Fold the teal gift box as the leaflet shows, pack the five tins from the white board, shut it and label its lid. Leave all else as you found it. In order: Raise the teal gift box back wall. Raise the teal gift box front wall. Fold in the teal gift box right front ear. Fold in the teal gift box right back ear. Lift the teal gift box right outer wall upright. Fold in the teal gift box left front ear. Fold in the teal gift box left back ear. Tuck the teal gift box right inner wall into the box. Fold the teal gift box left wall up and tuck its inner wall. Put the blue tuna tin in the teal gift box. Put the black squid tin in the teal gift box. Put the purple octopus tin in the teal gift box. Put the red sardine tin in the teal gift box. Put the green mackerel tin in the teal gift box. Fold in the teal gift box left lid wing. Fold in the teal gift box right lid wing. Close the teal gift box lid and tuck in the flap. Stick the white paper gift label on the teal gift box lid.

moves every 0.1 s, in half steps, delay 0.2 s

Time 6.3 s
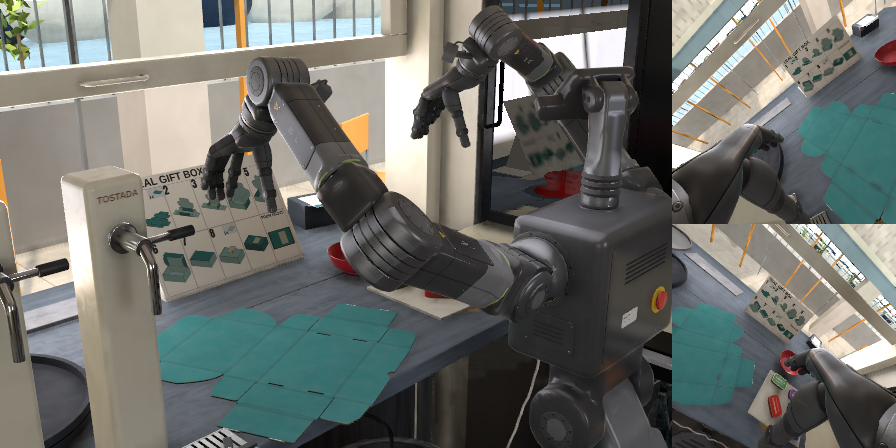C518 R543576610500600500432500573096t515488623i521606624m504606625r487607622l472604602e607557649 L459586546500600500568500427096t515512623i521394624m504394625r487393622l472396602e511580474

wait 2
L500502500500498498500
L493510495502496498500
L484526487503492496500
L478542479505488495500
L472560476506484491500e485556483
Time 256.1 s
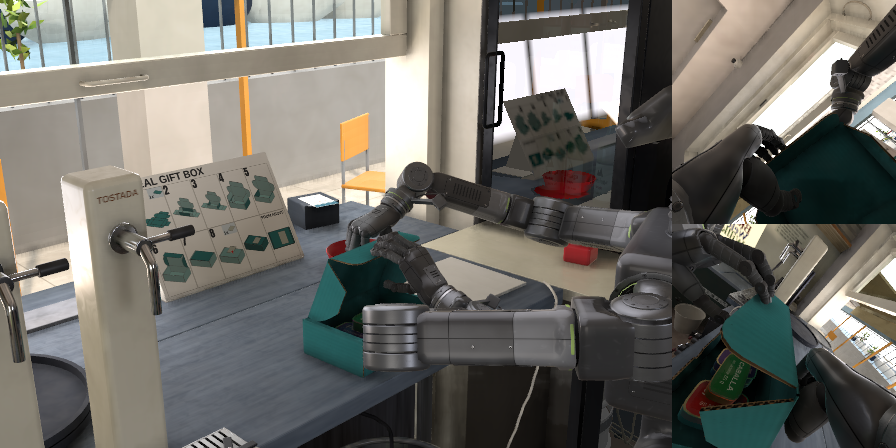C518 R508649626478596483424472442000t521544580i518547624m506543574r490540566l478539560e609631644 L519636594429527565516596478057t515487624i521417626m504415624r488419622l472417609e515623494

R507504490500504500500 L521508478486500485500
R507504490500504500500i499504501 L521508478486500485500i500503500
R506504492500504500500 L521508478486500485500
R507504490500504500500 L521510478486500485500e499492494
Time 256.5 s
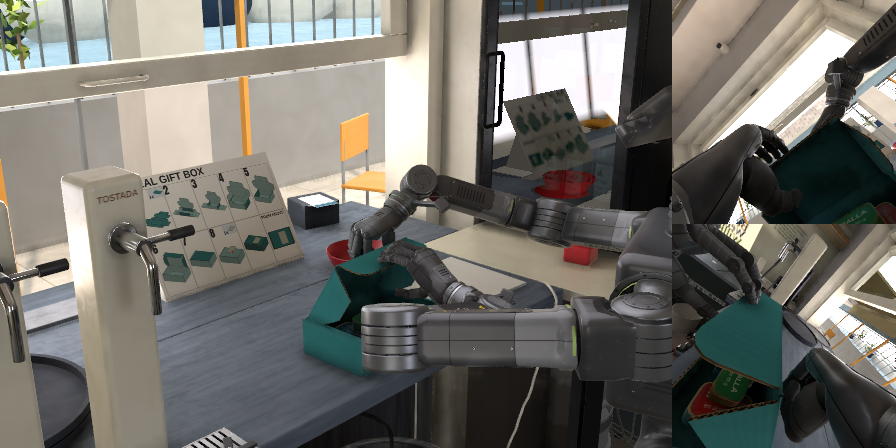C518 R509650625478596483422472443000t521544580i517546624m506543574r490540566l478539560e611632645 L523639590432540562526591469053t515487624i521420626m504419625r488419622l472417609e514622492

R506504492500504500500i499505502 L521508478486500485500e499492494
R506504492 L520506480488500486500e500488497
R505504494500502500500 L512504487491500491500i499500499e500496497
Ri499504501 Le500496500
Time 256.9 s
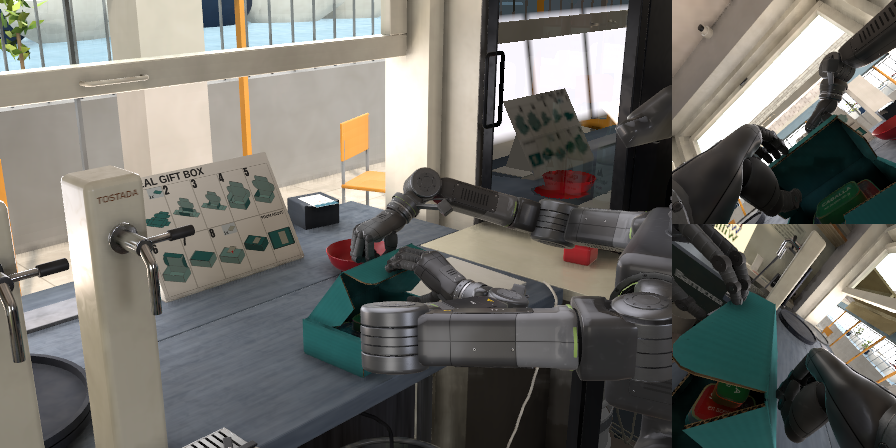C518 R510651624477596484421472445000t521544580i517547624m506543574r490540566l478539560e613633646 L527641586437553557535585460052t515487624i521421626m504419625r488419622l472417609e514621491

L502500497
R501500496
Ri499504501 Li500499500
hold
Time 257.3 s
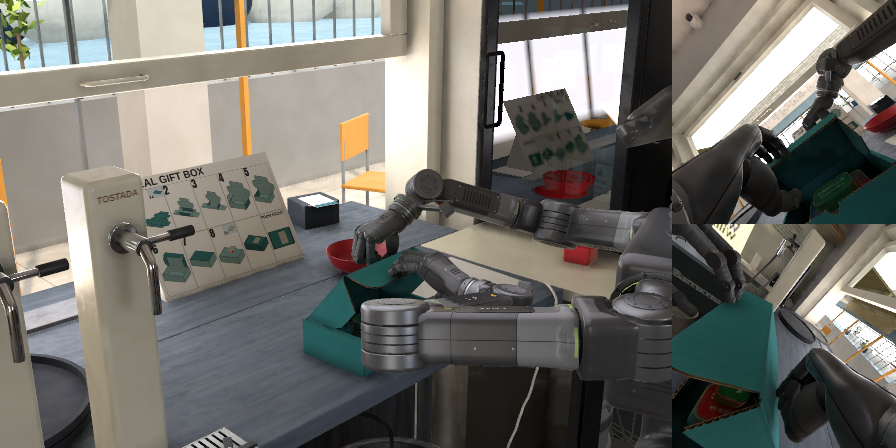C518 R511651624477596484421472446000t521544580i517548625m506543574r490540566l478539560e614633646 L528642585439556556537583458052t515487624i520421625m504419625r488419622l472417609e514620491

Li501499501
L503498500
hold
hold
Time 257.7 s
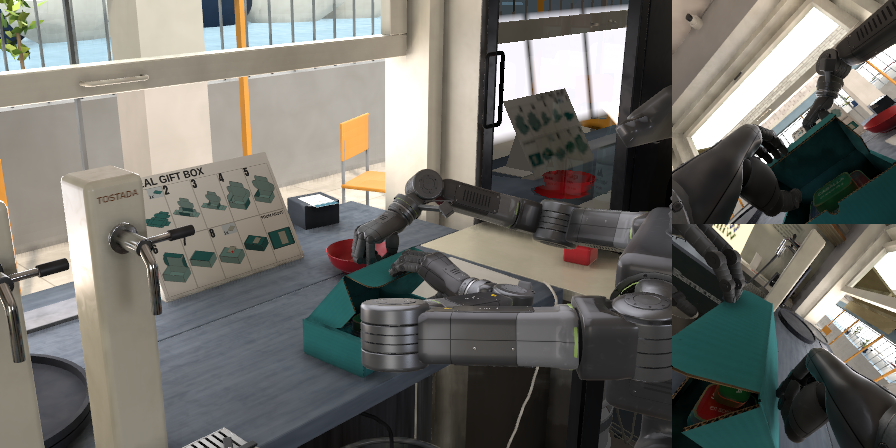C518 R511651624477596484421472446000t521544580i517548625m506543574r490540566l478539560e614633646 L528642586439556556537583458053t515487624i521419625m504419625r488419622l472417609e514620491

hold
R504498495 L500496497
R506496495500498500500i499505501 L498498499500502500500
L498510499
L500522497
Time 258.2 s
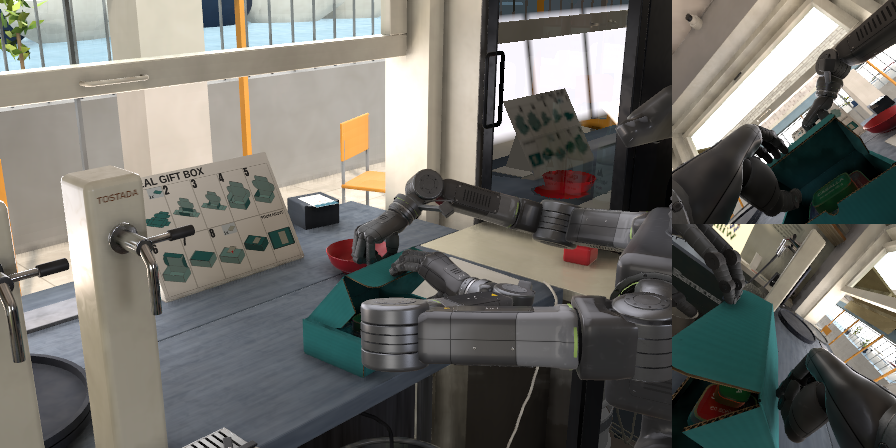C518 R511651624477596484421472446000t521544580i517549625m506543574r490540566l478539560e614633646 L528642586439556556537583458053t515487624i521419626m504419625r488419622l472417609e514620491

R502498494 L500532497
R502498494 L497530500
R504498495500502500500 L495532504
R504500495 L494530505i499501499e502516504
